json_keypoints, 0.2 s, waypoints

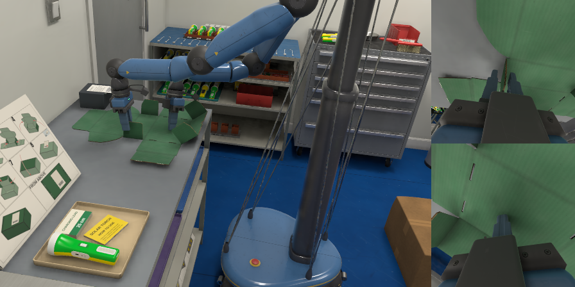R 502 77 17, -2 31 -95, 66 -71 -25, 0. L 641 196 56, -14 -1 -99, 7 -100 0, 24. Base. Camera 59 1460 744, 16 -86 -48, -97 -22 7
{"right": {"points": [504.4, 39.6, 131.2, 494.9, 84.4, 19.8, 508.1, 70.1, 14.8]}, "left": {"points": [658.1, 196.9, 174.6, 643.1, 174.0, 55.8, 639.9, 217.9, 55.9]}, "base": [0.0, 0.0, 0.000]}

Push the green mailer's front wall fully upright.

{"right": {"points": [502.1, 38.7, 122.3, 491.7, 82.9, 10.8, 504.8, 68.7, 5.7]}, "left": {"points": [659.2, 197.2, 173.7, 643.8, 176.7, 54.9, 640.9, 215.5, 54.9]}, "base": [0.2, 0.0, 0.000]}
